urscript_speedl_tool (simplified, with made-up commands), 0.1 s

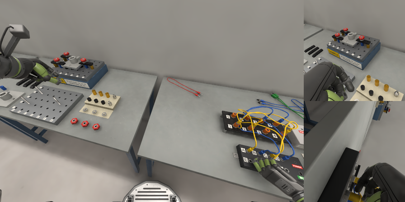R 511 570 148, 45 40 80, -87 -1 49, 12, tips 17 28 107, 17 66 108, 6 43 70, -10 40 61, -22 40 54. L -360 282 368, 36 89 30, 64 0 -76, 11, tips 17 -28 106, 17 -65 108, 6 -43 74, -10 -40 66, -21 -39 59. Base. Head 0 48. Camera 620, 0 74 67, 100 0 0

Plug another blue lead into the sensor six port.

right: speedl(in_tool([-0.020, 0.003, -0.072, 0.00, 0.00, 0.00]), a=5)
right: rq_move(195)
right: set_thumb([-0.009, -0.079, 0.026])
right: set_index([-0.011, 0.081, 0.029])
right: set_middle([0.000, 0.000, 0.000])
right: set_ring([0.000, 0.000, 0.000])
right: set_little([0.001, -0.004, 0.018])
left: speedl(in_tool([0.000, 0.000, 0.000, 0.00, 0.00, 0.00]), a=5)
left: rq_move(226)
left: set_thumb([0.000, 0.000, 0.000])
left: set_index([0.000, 0.000, 0.000])
left: set_middle([0.000, 0.000, 0.000])
left: set_ring([0.000, 0.000, 0.000])
left: set_little([0.000, 0.000, 0.000])
set_base([0.000, 0.000, 0.00])
set_head([0.00, 0.00])
